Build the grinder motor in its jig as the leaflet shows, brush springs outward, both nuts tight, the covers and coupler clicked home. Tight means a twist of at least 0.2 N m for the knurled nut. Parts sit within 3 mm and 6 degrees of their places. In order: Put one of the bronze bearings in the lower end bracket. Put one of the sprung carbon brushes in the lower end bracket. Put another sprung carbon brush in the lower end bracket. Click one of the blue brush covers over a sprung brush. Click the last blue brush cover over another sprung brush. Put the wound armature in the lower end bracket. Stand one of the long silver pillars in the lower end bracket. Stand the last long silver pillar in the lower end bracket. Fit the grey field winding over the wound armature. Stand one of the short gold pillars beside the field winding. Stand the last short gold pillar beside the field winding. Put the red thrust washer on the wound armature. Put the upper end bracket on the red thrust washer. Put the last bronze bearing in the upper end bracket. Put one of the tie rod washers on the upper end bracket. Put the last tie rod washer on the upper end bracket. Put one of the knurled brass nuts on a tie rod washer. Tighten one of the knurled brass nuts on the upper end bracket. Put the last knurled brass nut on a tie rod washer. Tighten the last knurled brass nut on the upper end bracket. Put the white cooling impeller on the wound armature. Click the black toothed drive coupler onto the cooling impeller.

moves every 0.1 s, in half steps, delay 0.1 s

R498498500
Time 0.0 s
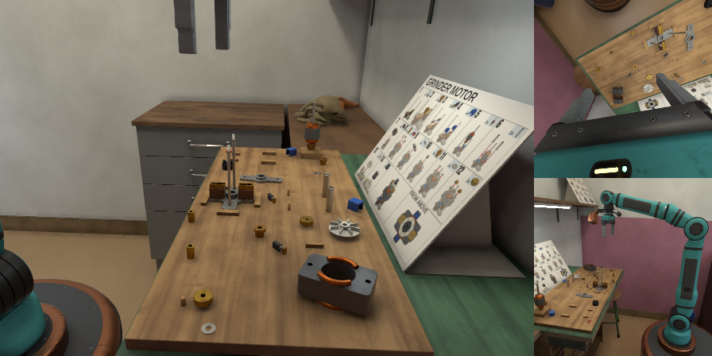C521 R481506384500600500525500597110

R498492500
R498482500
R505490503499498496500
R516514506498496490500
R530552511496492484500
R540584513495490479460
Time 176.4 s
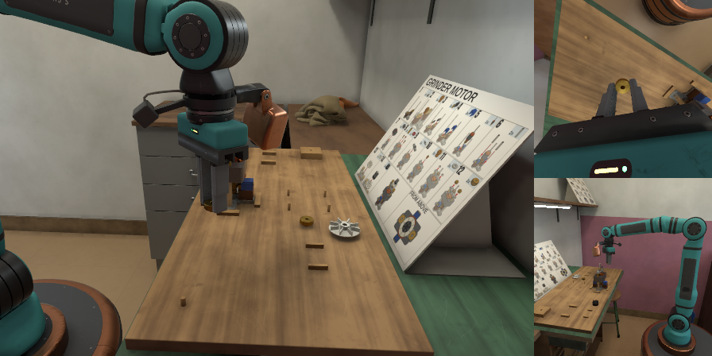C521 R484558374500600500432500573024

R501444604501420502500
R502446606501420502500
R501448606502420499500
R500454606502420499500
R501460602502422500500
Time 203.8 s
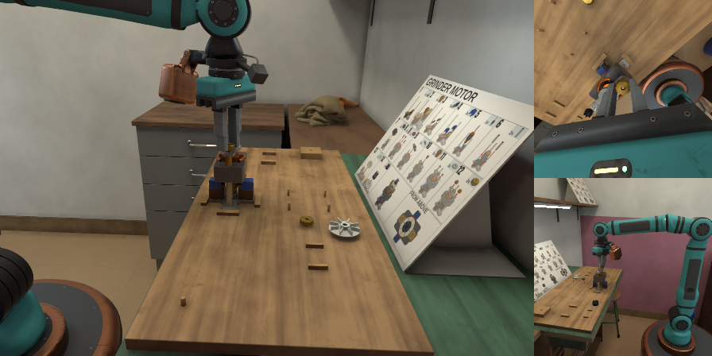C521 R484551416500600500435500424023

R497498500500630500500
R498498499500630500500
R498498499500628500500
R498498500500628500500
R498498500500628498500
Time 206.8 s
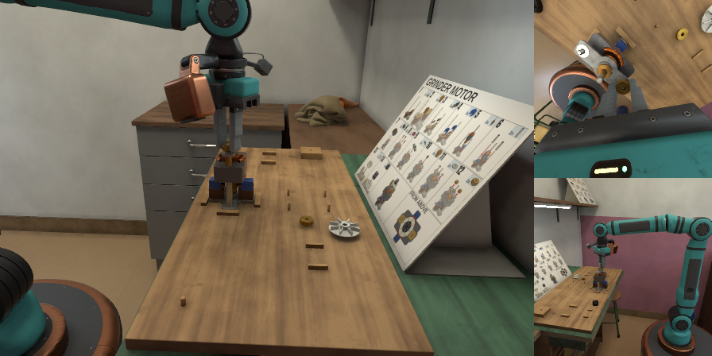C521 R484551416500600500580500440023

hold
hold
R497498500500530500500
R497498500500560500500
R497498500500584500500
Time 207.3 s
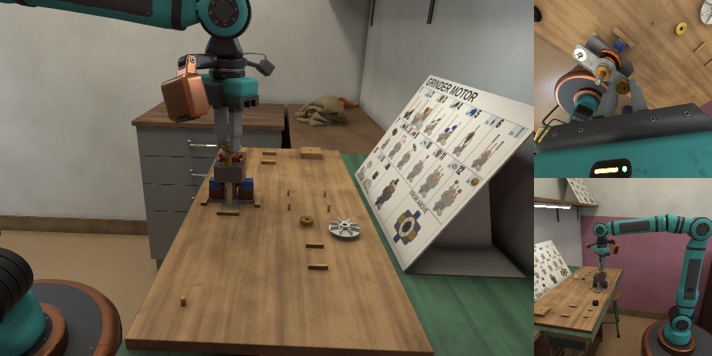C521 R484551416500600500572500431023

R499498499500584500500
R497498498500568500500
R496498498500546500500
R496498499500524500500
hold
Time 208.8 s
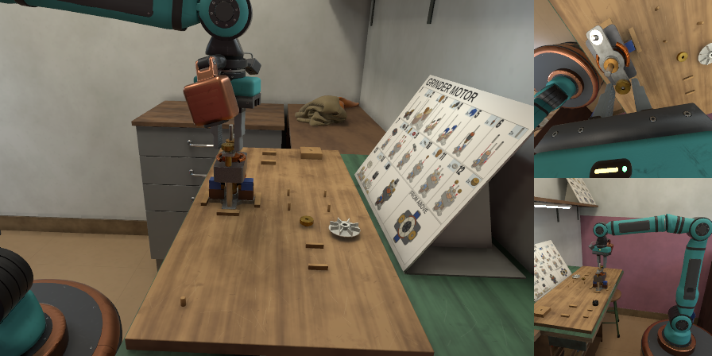C521 R484551416499600500598501482030

R498498500500372498500
R498496500500372498500
R498498499500372500500
R498498499500372500500
R497498500500372500500
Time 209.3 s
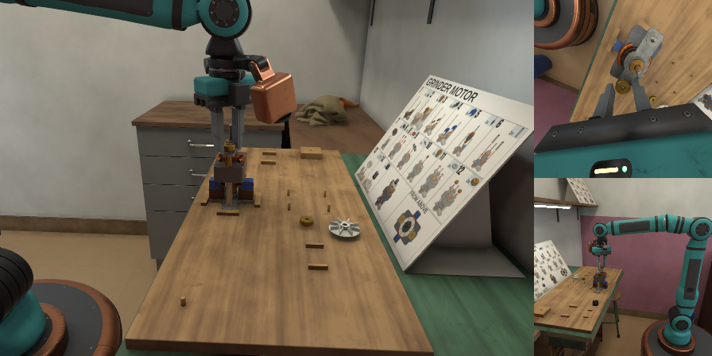C521 R484551416499600500568501573030

R497496500502380499500
R497498499502418499500
R498498499502460499500
hold
hold
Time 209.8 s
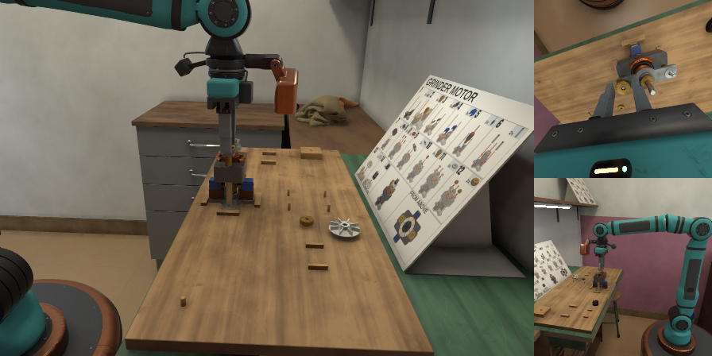C521 R484551416500600500508500600030

hold
R498498500500500500481
hold
hold
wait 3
R498498498500534500500
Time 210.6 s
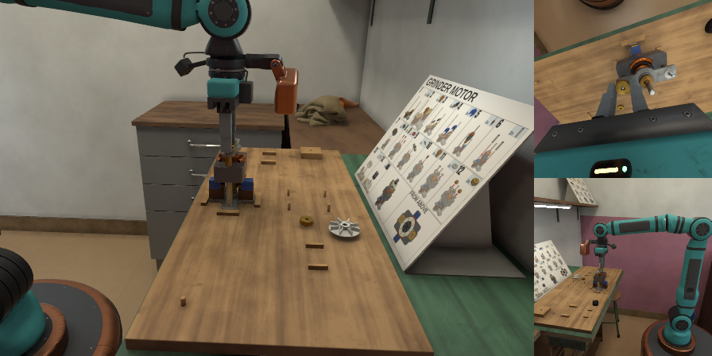C521 R484551416500600500508500600024

R498498498500562500500
R498498498500568500500
R498498499498548499500
R497498499497524499500
hold
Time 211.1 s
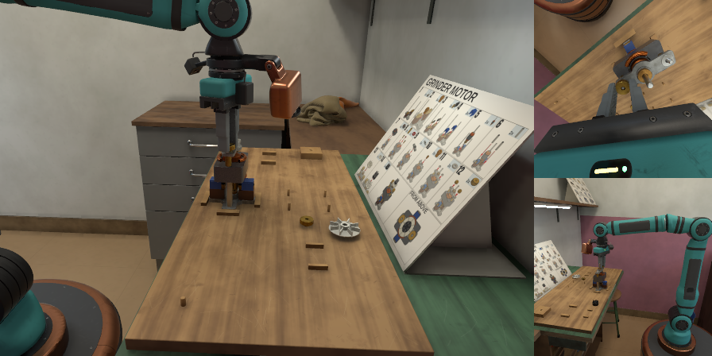C521 R484551416500600500541500591023

hold
R499498498500502500500
hold
R499498498500502500510
R499498498500502500508
hold
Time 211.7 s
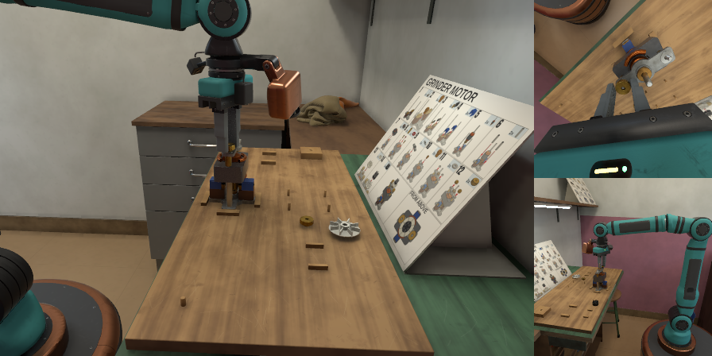C521 R484551416500600500545500589033

hold
hold
hold
hold
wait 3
R497480499500498500500
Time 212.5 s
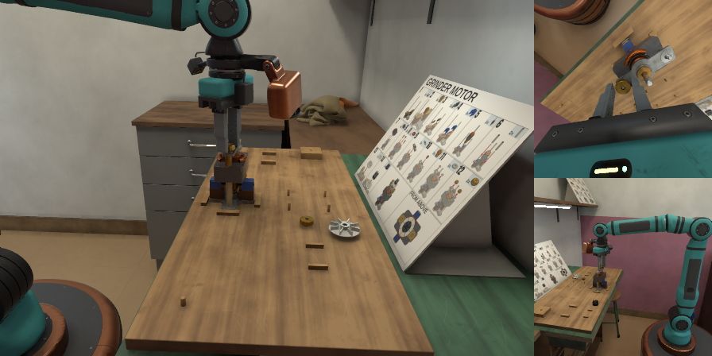C521 R484551416500600500545500589030

R502462499500494500500
R521446492500484500500
R545448482500474500500
R569472473500464500500
R582502467500458500510
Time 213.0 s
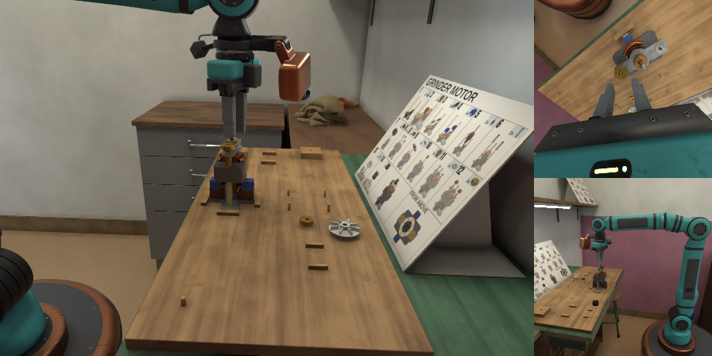C521 R489543414500600500535500594030

R588532466500456500500
R586548467500456500500
R583562468500458500500
R579572470500458498500
R573582472500458498500
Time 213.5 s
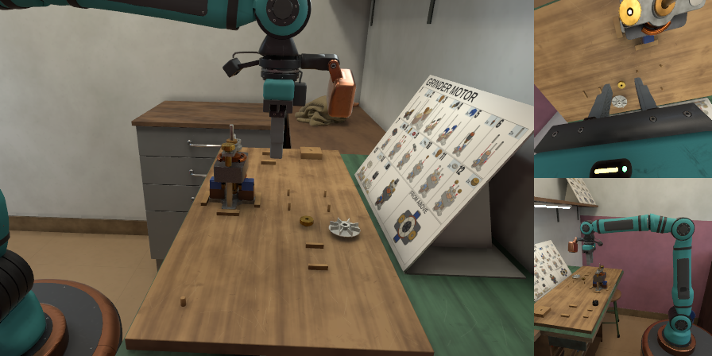C521 R509552407499600500502500600040

R564590475500460498500
R548590480500466500500
R535584485500474500500
R518562491500484498500
R507542496500490498500
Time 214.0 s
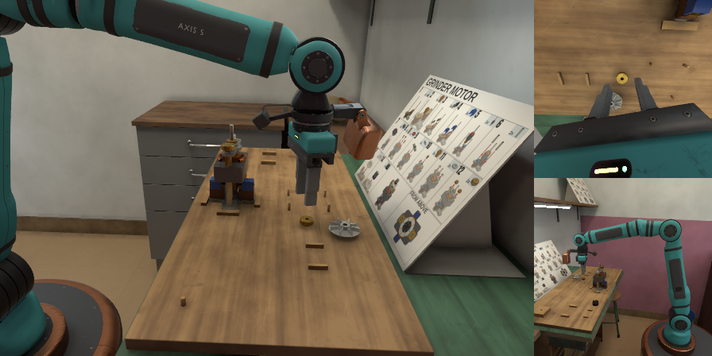C521 R521572402499600500475500597040

R498520499
hold
hold
hold
R500506500
R500516500
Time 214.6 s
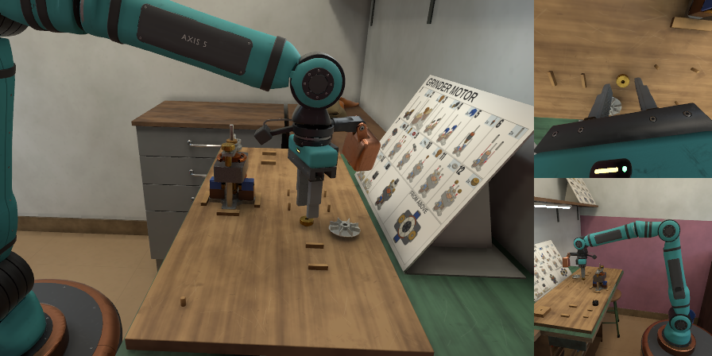C521 R522576402500600500472500596040

R500524500
R500524500
R498520499
R498512499
R498506499
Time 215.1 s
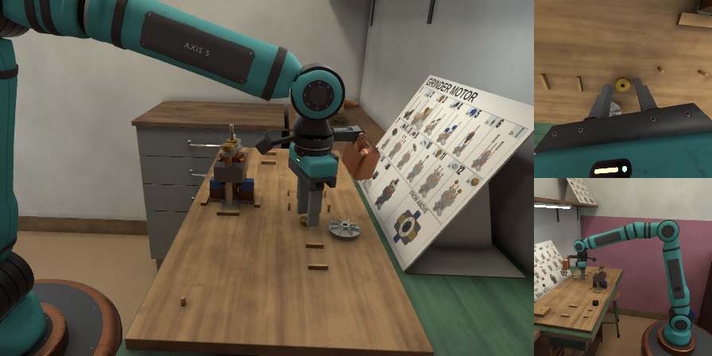C521 R522581402500600500472500596040

hold
R498500499500500500471
hold
hold
hold
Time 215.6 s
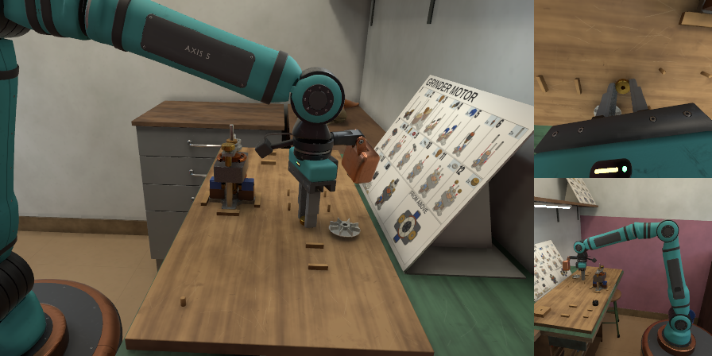C521 R522582402500600500472500596023

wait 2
R498484501500498500500
R495464503500492500500
R487436511500474500500
R477414520500456500500
R464404532500442500500
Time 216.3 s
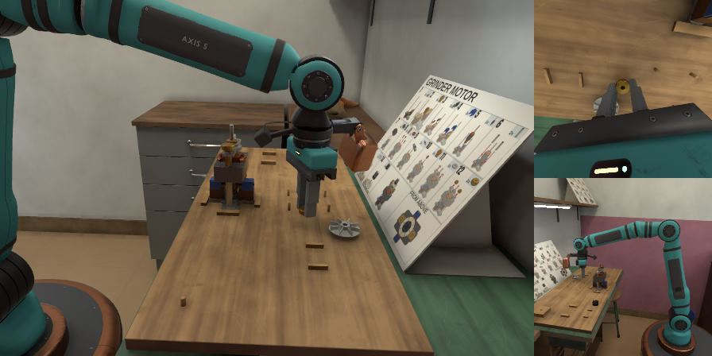C521 R521575403500600500464500593023

R456402540500434500500
R450408545500430500500
R447414548500428500500
R442422550501426501500
R440426550501426501500
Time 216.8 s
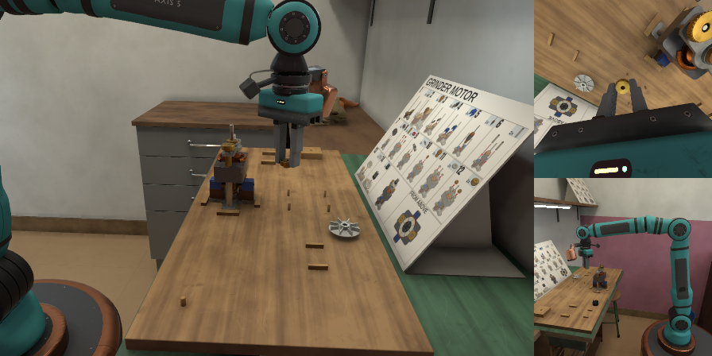C521 R511555412501600499422501562023

R440432554501424502500
R439436555500424500500
R437442557500424500500
R434450558501424502500
R433462559500424502500
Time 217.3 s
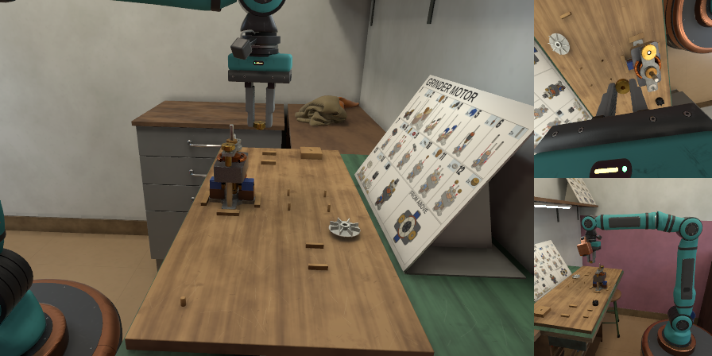C521 R498541425501600499400501507023

R437480557500426502500
R447508547502438500500
R462532532502452500500
R480538516502472501500
R491532507
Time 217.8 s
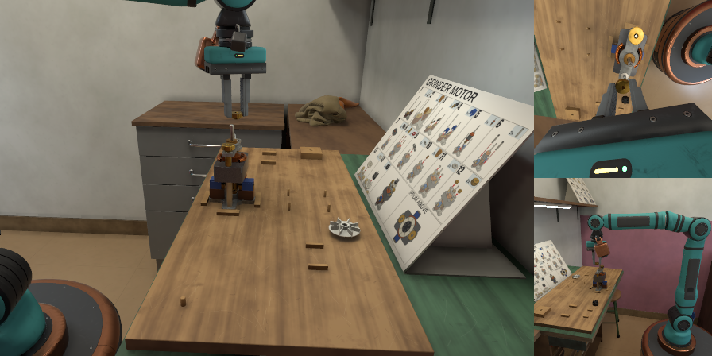C521 R486541435501600500409500459023

hold
hold
R496498498
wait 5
R497504501500498500500
R499512502
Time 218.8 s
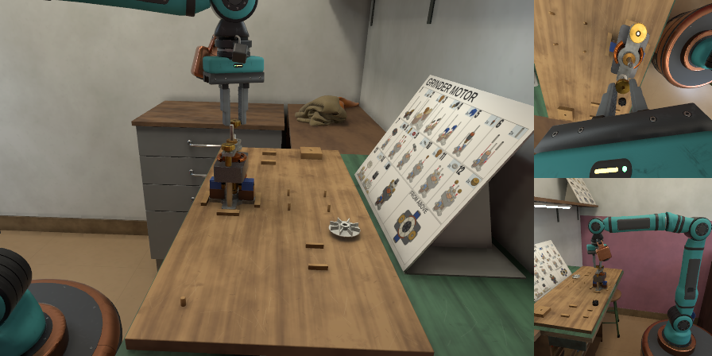C521 R486544436500600500410500457023

R499520502
R498520499
R496516498
R496508498
R498502499
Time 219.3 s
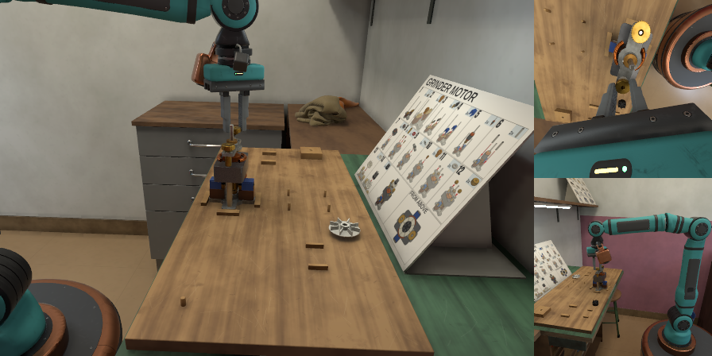C521 R486548436500600500410500456023

hold
hold
R498500499
R498504499
R498506499
R498504499500508500500
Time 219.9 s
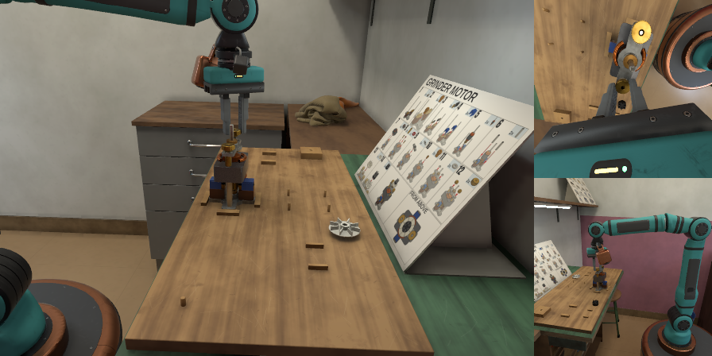C521 R486550436500600500410500456023

R498500499500546500500
R498498499500590500500
R498498499500620500500
R498498500500630498500
R500498500500630498500
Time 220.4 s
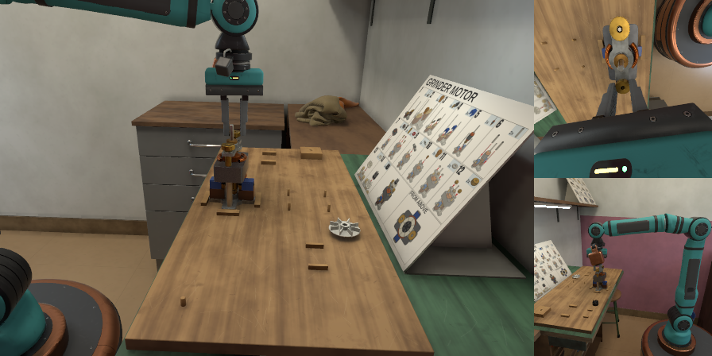C521 R486550436500600500400500499023

R500498500500632498500
R499498498499630498500
R499498498499632498500
R499498499499632499500
R498498499500632500500
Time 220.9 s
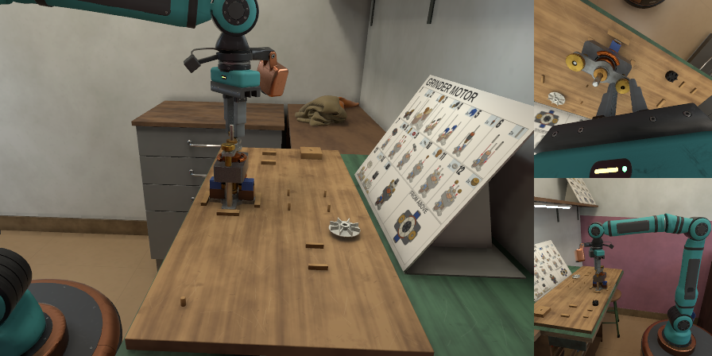C521 R486550436500600500447500585023

R498498499500630500500
R498498500498630500500
R498498498498632500500
R498498499500632500500
R497498499500632500500
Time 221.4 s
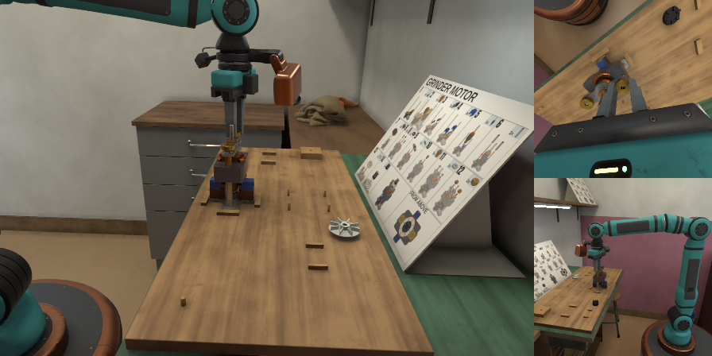C521 R486550436500600500545500589023

R497498500500632500500
R497498500500632500500
R497498501500632500500
R498498499500632500500
R498498500500632500500
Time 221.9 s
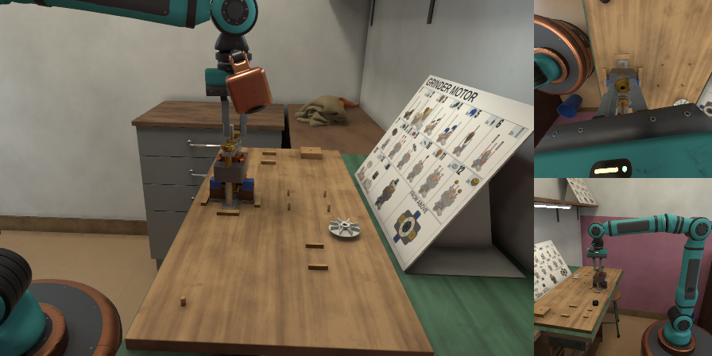C521 R486550436500600500600500507022

R498498500500632500500
R498498501500630500500
R498498501500620500500
R500498500500550500500
R500496500500464500510
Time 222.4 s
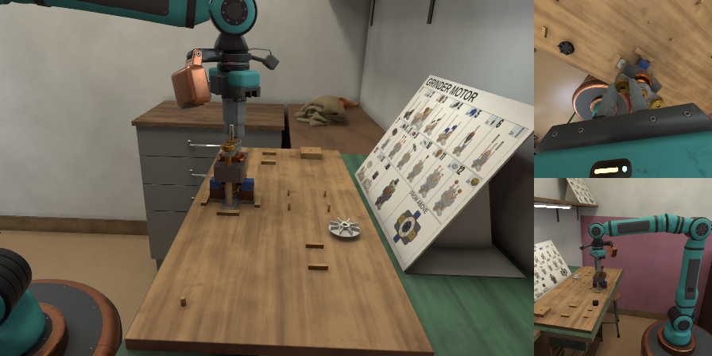C521 R486550436500600500559500419022

R500496500500398500508
R497498500500374500500
R497498500500368500500
R497498499500370500500
R497496499500370500500
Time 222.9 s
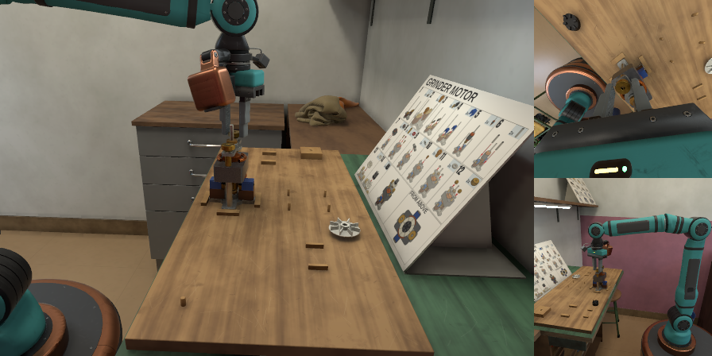C521 R486550436500600500594500467031

R498498498500370500500
R498498500500370500500
R498498499500370500500
R498496499501370498500
R498496499501370498500
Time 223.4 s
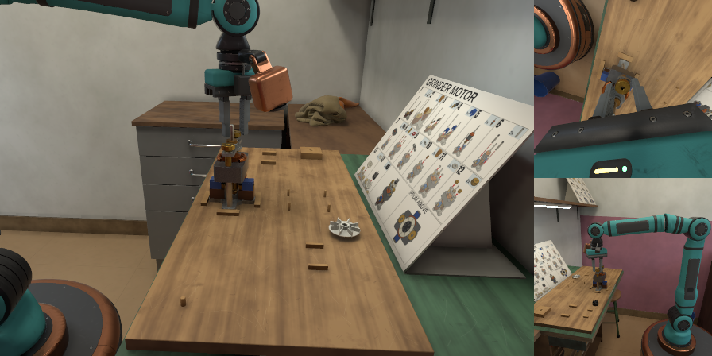C521 R486550436499600500578501563031

R497498500502370499500
R497498499500370500500
R498498499500372500500
R498498498500372500500
R498498498502370500500
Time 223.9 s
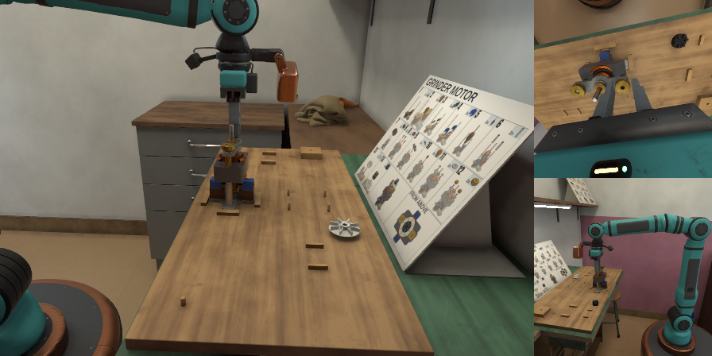C521 R486550436500600499488501599031

R498498499502370501500
R498496499502370501500
R497498500500370500500
R497498500500370500500
R497498499500370500500
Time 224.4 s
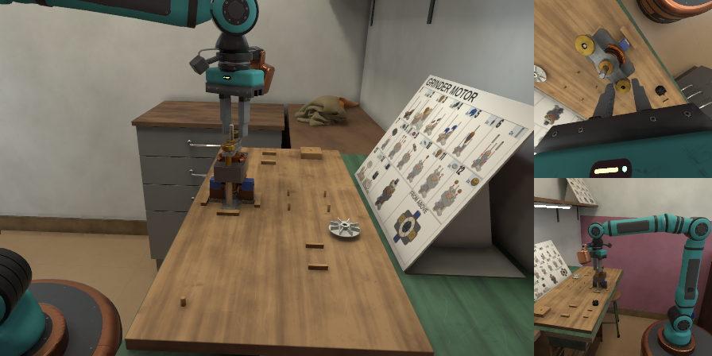C521 R486550436500600500409500542031

R498496499500372500500
R498498498500372500500
R498498500500370500500
R498498499499370502500
R498498499499370502500
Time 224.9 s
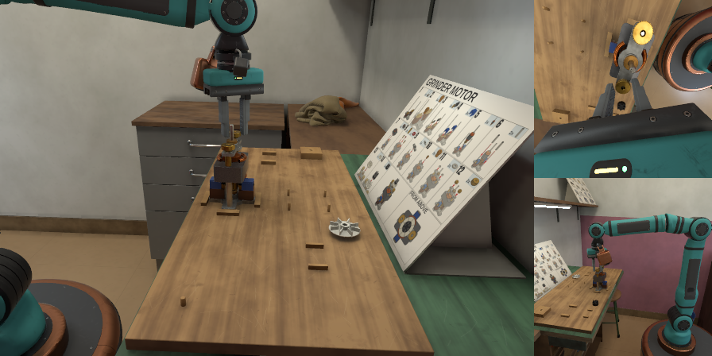C521 R486550436501600500416501446031

R499498499500370500500
R497498499500404500500
R498496501500488500500
R498498500500568500490
R498498500500616500500
